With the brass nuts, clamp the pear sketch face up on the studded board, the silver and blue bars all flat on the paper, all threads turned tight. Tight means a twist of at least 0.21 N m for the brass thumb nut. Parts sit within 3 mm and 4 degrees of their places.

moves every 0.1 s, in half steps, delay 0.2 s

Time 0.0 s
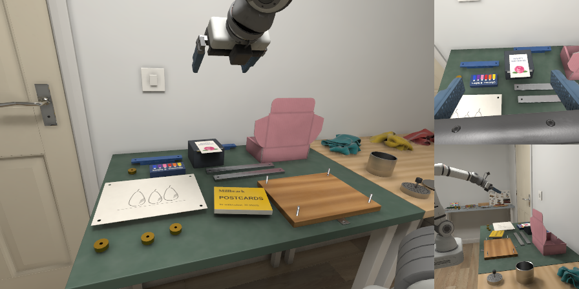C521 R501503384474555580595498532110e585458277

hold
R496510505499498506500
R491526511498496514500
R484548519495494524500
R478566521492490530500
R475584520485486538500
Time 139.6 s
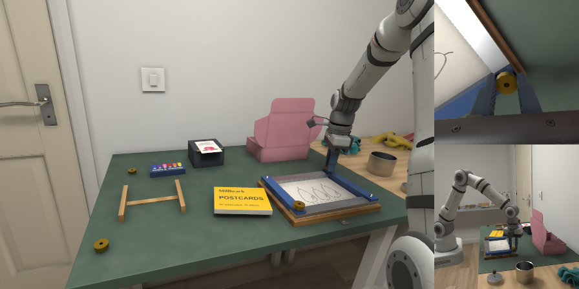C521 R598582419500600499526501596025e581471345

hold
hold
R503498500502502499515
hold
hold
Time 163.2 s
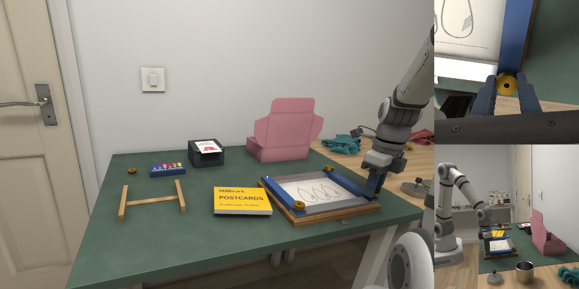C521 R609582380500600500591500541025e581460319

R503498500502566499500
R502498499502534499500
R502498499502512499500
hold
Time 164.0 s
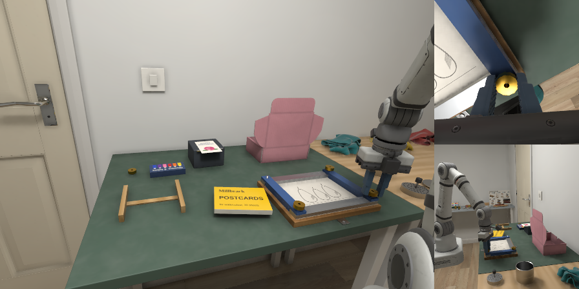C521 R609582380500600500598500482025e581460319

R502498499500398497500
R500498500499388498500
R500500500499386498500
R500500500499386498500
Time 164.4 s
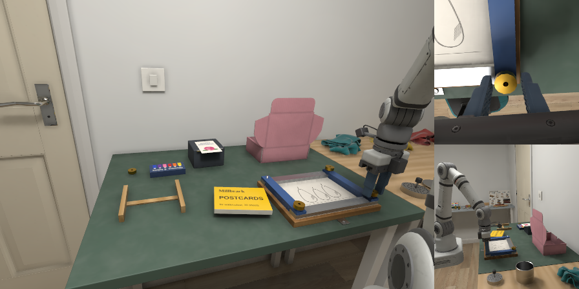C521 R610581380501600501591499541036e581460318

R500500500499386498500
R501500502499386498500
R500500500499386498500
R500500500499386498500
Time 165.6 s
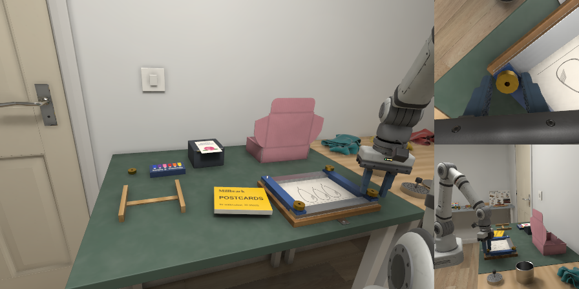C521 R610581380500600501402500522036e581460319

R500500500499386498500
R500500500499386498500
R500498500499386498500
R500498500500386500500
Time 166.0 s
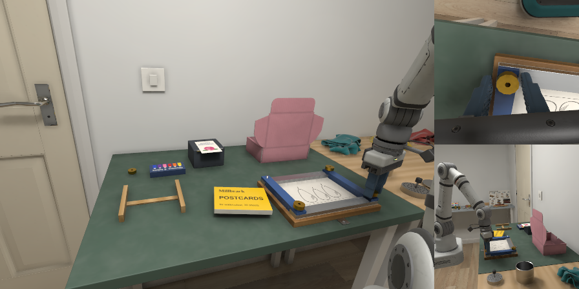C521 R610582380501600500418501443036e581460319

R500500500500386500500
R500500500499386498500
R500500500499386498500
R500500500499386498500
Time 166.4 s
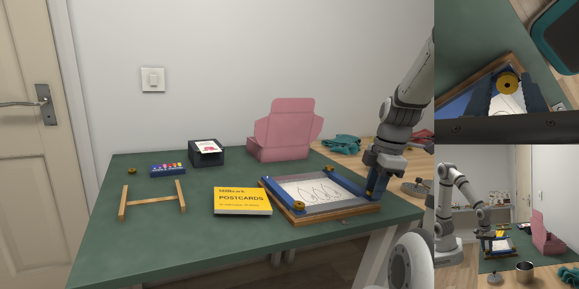C521 R610582380500600500487500401036e581460319

R502500499499392498500
R500500500500410500500
R500500500500438500480
R500500500500486500500
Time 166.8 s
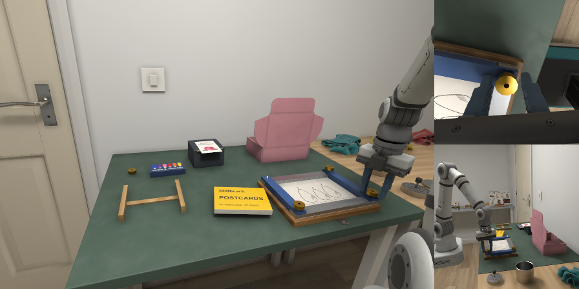C521 R610582380501600500562500422036e581460319

R500500500500534500500
R500498500501574502500
R502498499501600502500
R500498500501612502500
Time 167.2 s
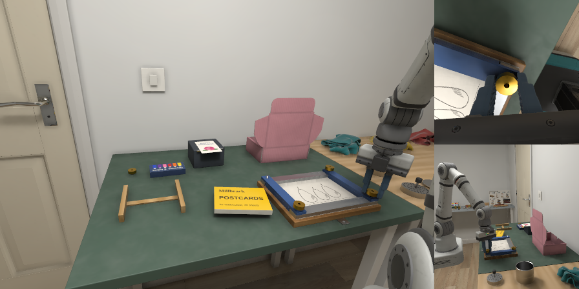C521 R610582380500600500562500422025e581460319

R500498500501614502500
R500498500503614500500
R500498500503614500500
R500498500503614500500
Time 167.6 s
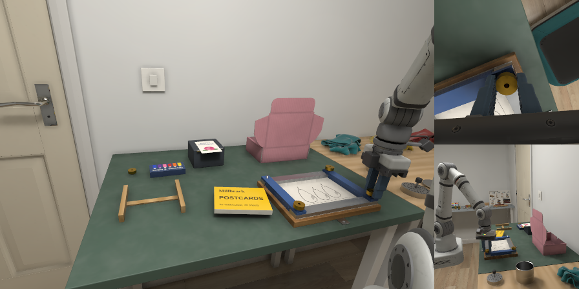C521 R610582380500600500486500401025e581460319

R500498503503614500500
R500498503503614500500
R500498503504614502500
R502498503504614502500
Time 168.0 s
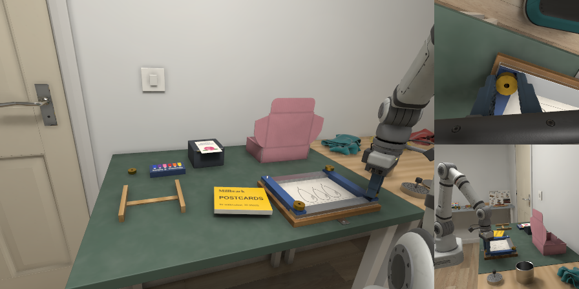C521 R610582380501600499418500443025e581460319

R502498503503614500500
R502498503503614500500
R502498503503614500500
R502498503503614500500
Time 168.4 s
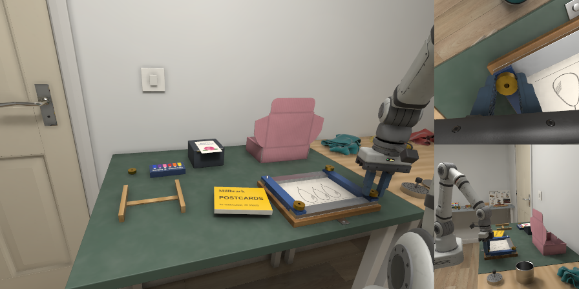C521 R609582380500600499403500523025e581460319

R504498502503614500500
R504498502503614500500
R504498502503614500500
R504498502504614499500
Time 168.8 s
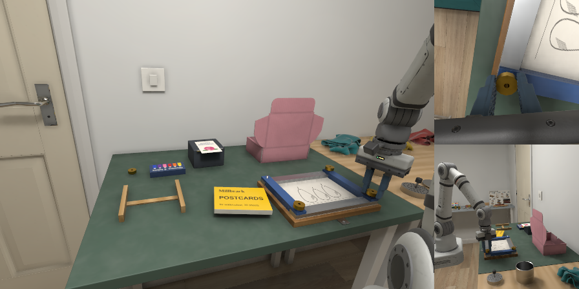C521 R609582380500600499451501587025e581460319

R506498501504614499500
R506498501503614500500
R506498501503614500500
R504498499503614500500
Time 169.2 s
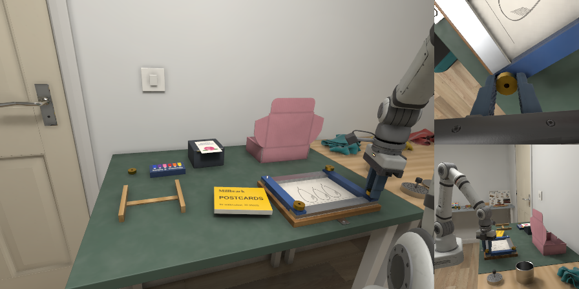C521 R609582380500600500532500595025e581460319

R504498499502614499500
R504498499502614499500
R504498499502610499500
R503498498502590499500
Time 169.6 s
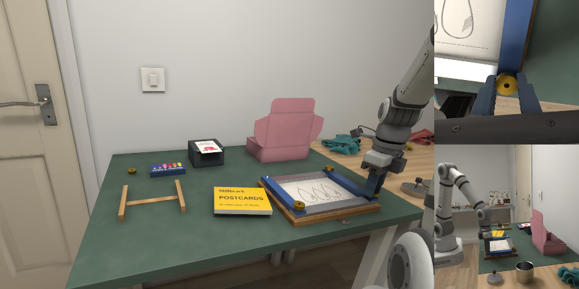C521 R609582381500600500591500541025e581460319

R503498498502564499500
R503498498502534499500
hold
hold
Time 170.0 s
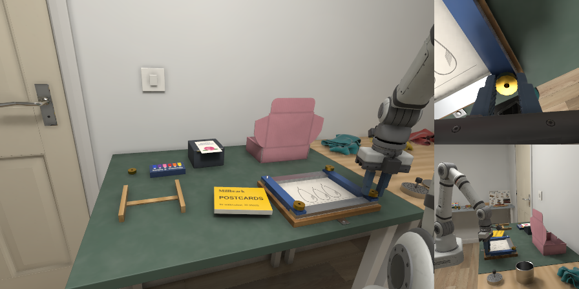C521 R609582381500600500599500484025e581460319

R500500500500500500500
hold
hold
hold
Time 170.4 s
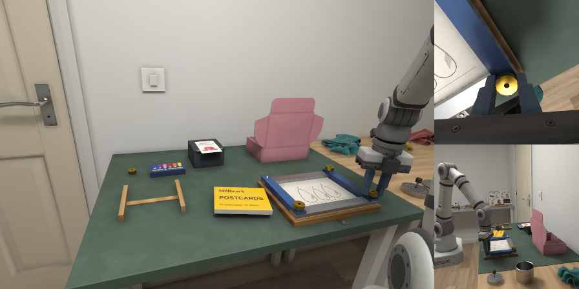C521 R609582381500600500598500481025e581460319

R502498499500478500511
R502498499500454500500
R502498499500424500500
R500498500500400500500
R500500500499388498500
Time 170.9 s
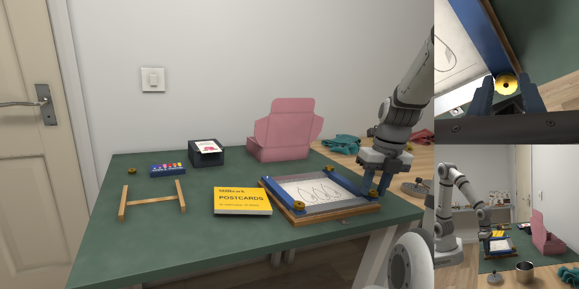C521 R610582380500600500600500497036e581460319

R500500500500386497500
R499500498499386498500
R499500498499386498500
R500500500499386498500
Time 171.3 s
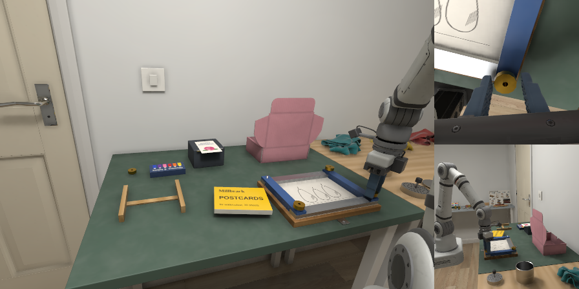C521 R610582381501600500574499568036e581460319

R500500500500386500500
R500498500500386500500
R501500502499386498500
R500500500499386498500
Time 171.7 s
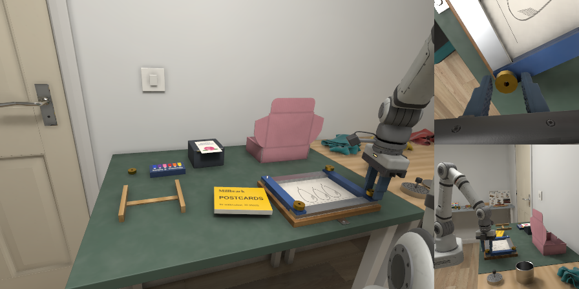C521 R610582380500600501500499600036e581460318

R500500500499386498500
R502500499499388498500
R500500500499388498500
R500500500499386498500
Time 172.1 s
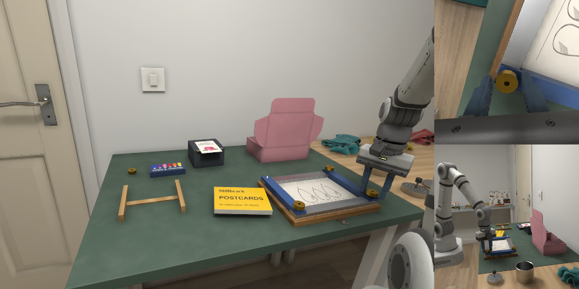C521 R610582380500600501426500567036e581460318

R500498500499386498500
R500498500499386498500
R500500500499386498500
R500500500499386498500
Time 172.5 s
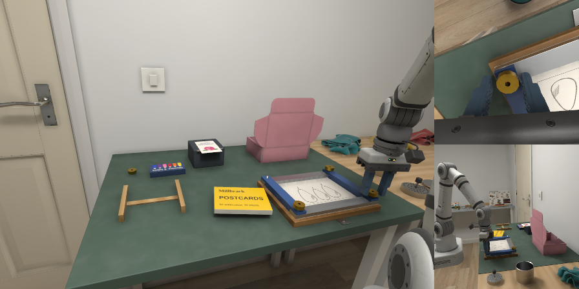C521 R610581380500600501400500491036e581460319

R500500500499386498500
R500500500499386498500
R500500500499386498500
R500500500500386500500
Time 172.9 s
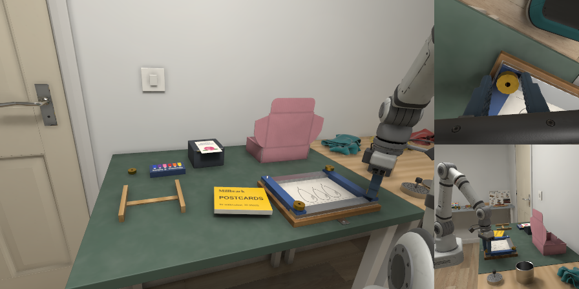C521 R610581380500600500440501420036e581460319

R500500500500386500500
R500500500499386498500
R500500500499390498500
R500500500499410498500
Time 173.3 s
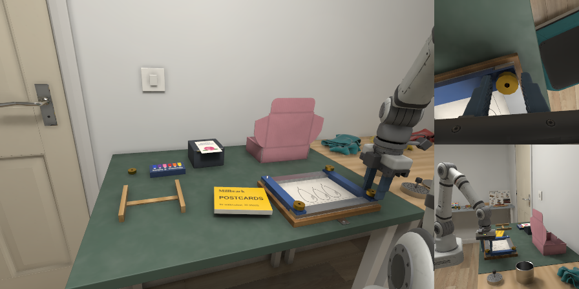C521 R610582380500600501519501402036e581460319

R500500500500440500480
R499498498500488500500
R500498500500532500500
R500500500501574502500
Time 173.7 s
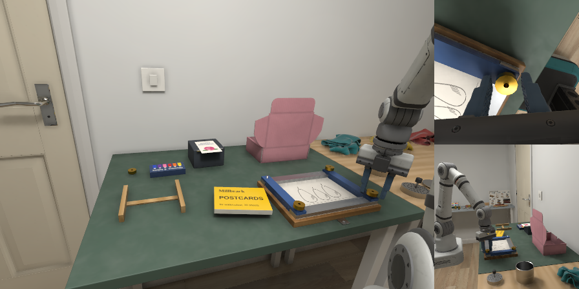C521 R610582380500600500574500433036e581460319

R502500499501600502500
R500500500501612502500
R500500500501614502500
R500500500501614502500
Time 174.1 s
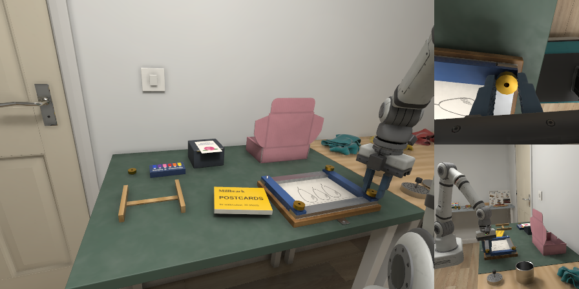C521 R610582380500600500538500407026e581460319

R500500500501614502500
R501500502503614500500
R501500502503614500500
R501498502503614500500
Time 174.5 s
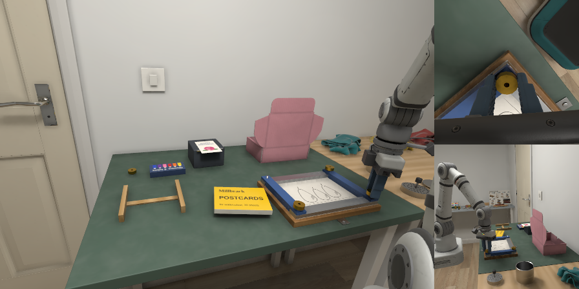C521 R610582380500600500457500410026e581460319

R501498502503614500500
R501498502503614500500
R502498503501614502500
R502498503501614502500
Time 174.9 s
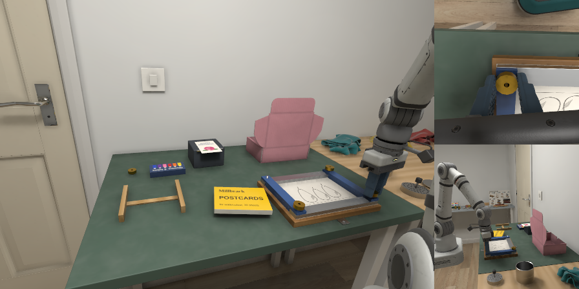C521 R610582380500600500404500471026e581460319

R502498503501614502500
R504498502502614499500
R503498500500614500500
R503498500501614502500
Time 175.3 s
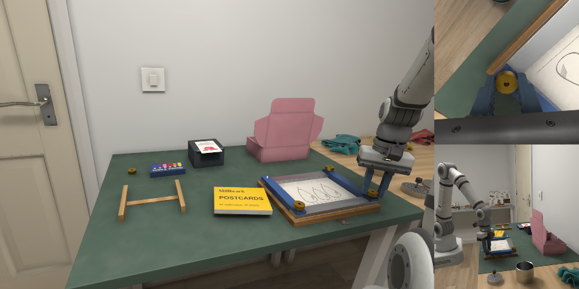C521 R609582380500600500414500551025e581460319

R503498500503614500500
R503498500503614500500
R503498500503614500500
R503498500503614500500
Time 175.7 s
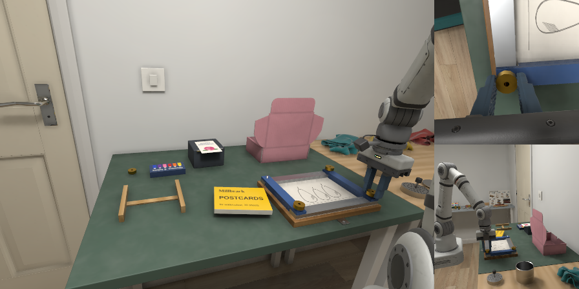C521 R609582380500600500480500598025e581460319

R503498500503614500500
R503498500503614500500
R503498500503614500500
R503498500503614500500
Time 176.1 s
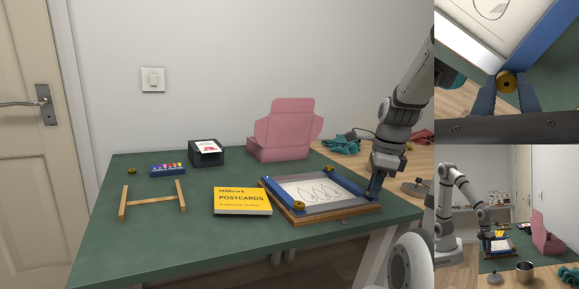C521 R609582380500600500559500581025e581460319

R503498500503610500500
R503498500503590500500
R503498500503566500500
R503498500502536499500
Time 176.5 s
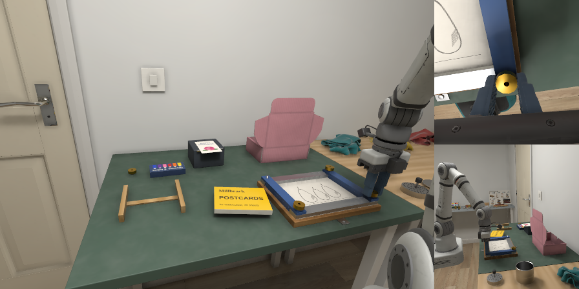C521 R609582380500600500599500511025e581460319

hold
hold
hold
R503498500500478500511
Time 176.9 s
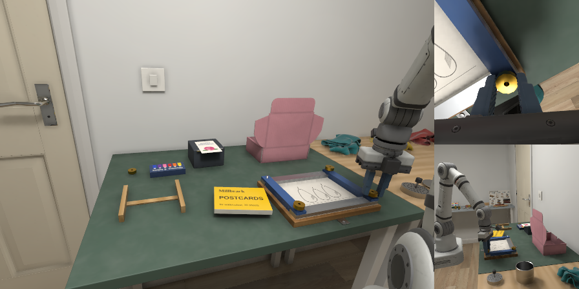C521 R609582380500600500598500480025e581460319

R503498500500454500500
R503498500500426497500
R500500500500406497500
R498500501499396498500
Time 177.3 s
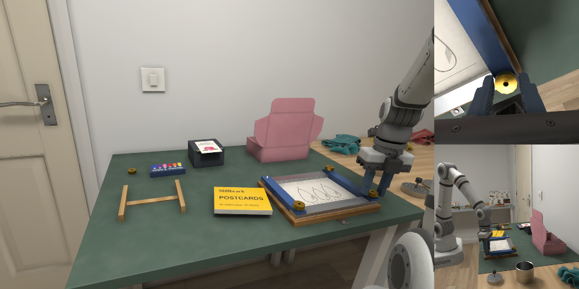C521 R610582380500600500600500496035e581460319

R500500500499394498500
R500500500499394498500
R500500500500394500500
R500500500500394500500
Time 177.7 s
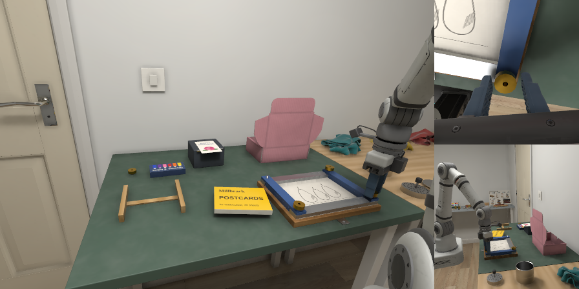C521 R610582380501600500578499563036e581460319

R500500500499396498500
R500498500499396498500
R500500500499394498500
R500500500499394498500
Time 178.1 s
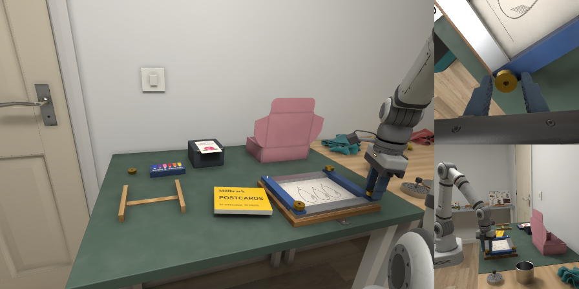C521 R610582380500600501512499599036e581460319

R500500500499394498500
R500500500499396498500
R500500500499396498500
R500498500499394498500
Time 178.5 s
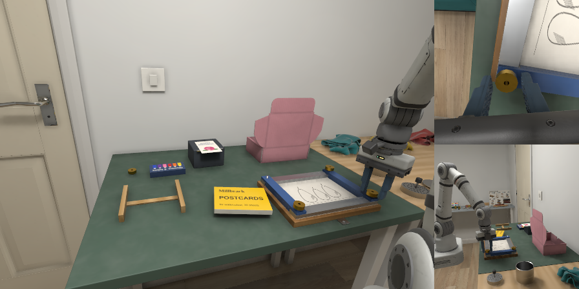C521 R610582380501600501447500585036e581460319

R500498500499394498500
R500500500499396498500
R500500500499396498500
R500500500499394498500
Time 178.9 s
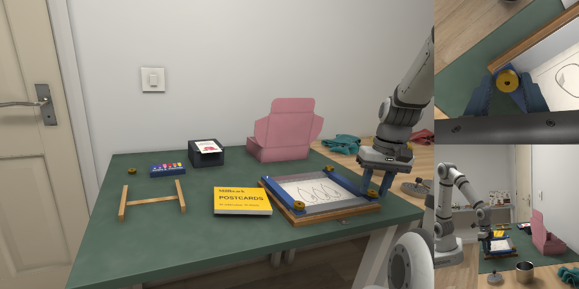C521 R610581380501600501401501515036e581460318

R500500500499394498500
R500500500499394498500
R500500500499394498500
R502500499499396498500
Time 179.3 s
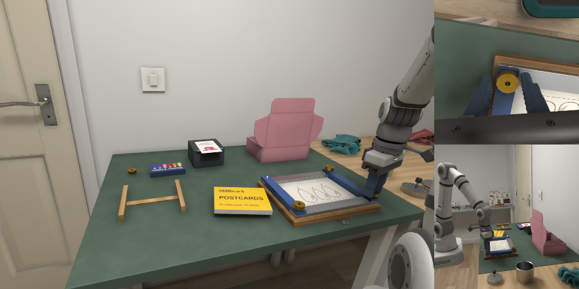C521 R610581380501600501419501442036e581460319

R502500499500400500500
R500500500500416500500
R500500500499440498480
R498500501499486498500
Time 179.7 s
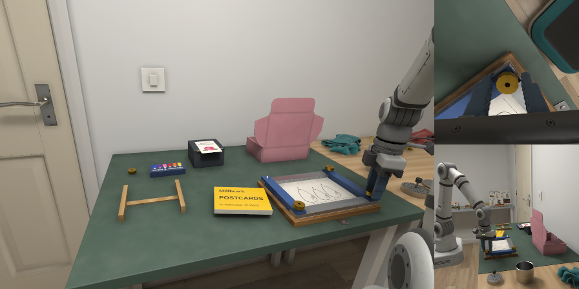C521 R610582380500600501481501402036e581460319

R500498500500532500500
R500498500501572502500
R500498500501598502500
R500498500501610502500
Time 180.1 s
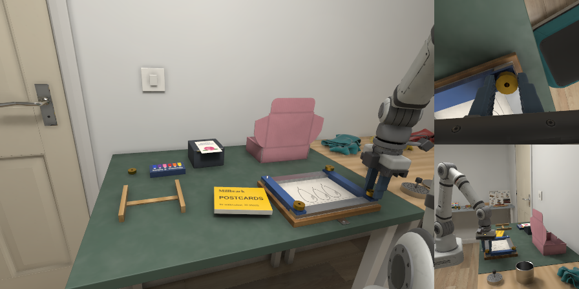C521 R610582380501600500495500400027e581460319

R501498502501612502500
R500498503503612500500
R500498503503612500500
R501498502503612500500
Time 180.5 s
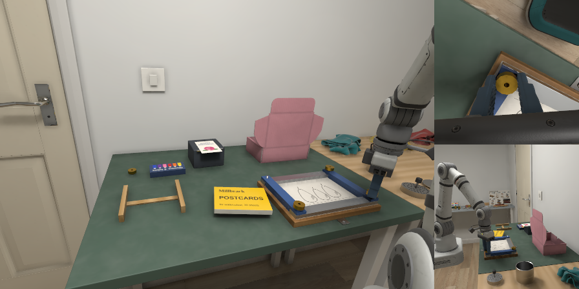C521 R610582380500600500428500430026e581460319

R502498503503612500500
R502498503501612502500
R502498503501610502500
R502498503503610500500
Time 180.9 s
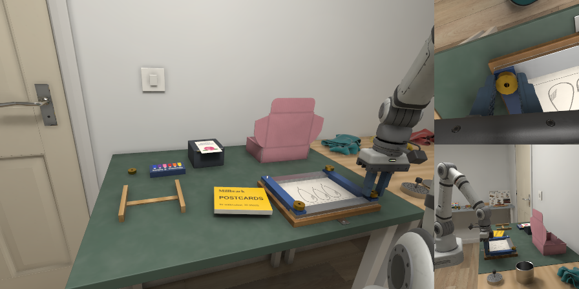C521 R609582380500600500400500505026e581460319

R503498500502612499500
R503498500501612502500
R503498500501612502500
R503498500501612502500
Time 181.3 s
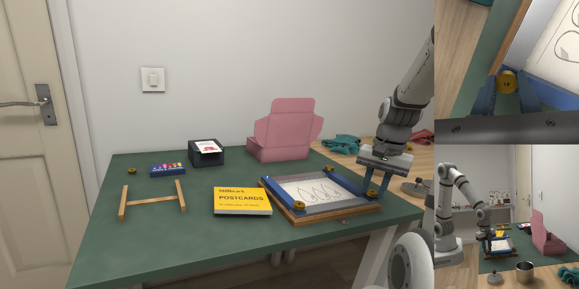C521 R609582380500600500435500576025e581460319

R503498500503610500500
R503498500503610500500
R503498500503608500500
R503498500503590500500
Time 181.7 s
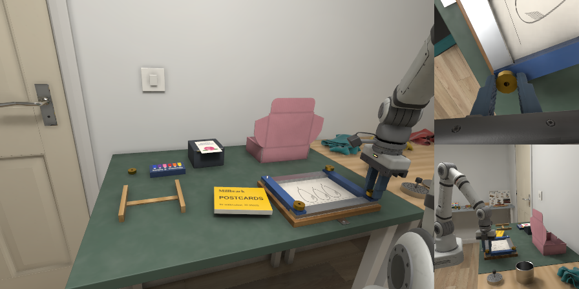C521 R609582380500600500510500600025e581460319

R503498500503564500500
R503498500503536500500
hold
hold
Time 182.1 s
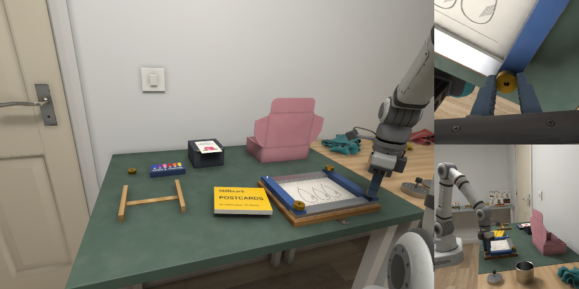C521 R609582380500600500567500574025e581460319

hold
R500500500500500500500
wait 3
R500500500500500500515
hold
hold
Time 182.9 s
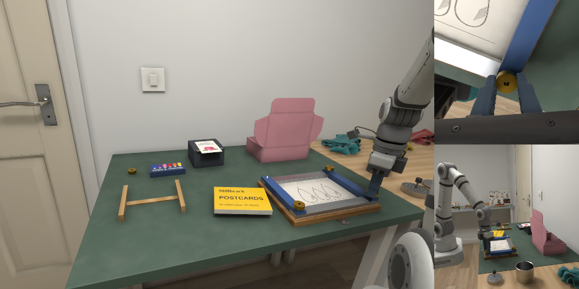C521 R609582380500600500571500570025e581460319

hold
hold
hold
R500492500
R501474502
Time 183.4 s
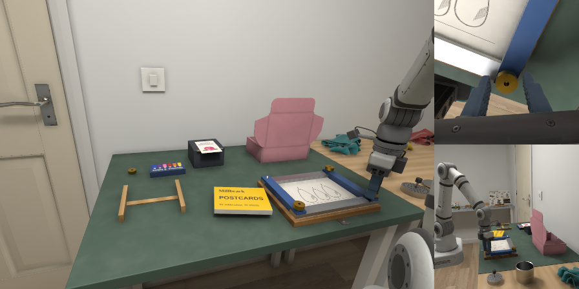C521 R609582380500600500572500570040e581460319

R492460503
R467458509504498502500
R437468516508496507503
R410482523508492511500
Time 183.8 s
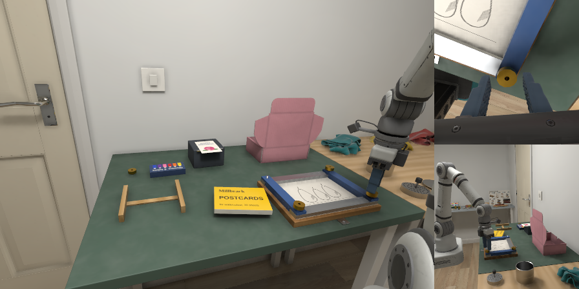C521 R608576381500600501571500570040e579459316

R394494525509490513500
R386500526509490513500
R384500525509490513500
R386500526508488514500
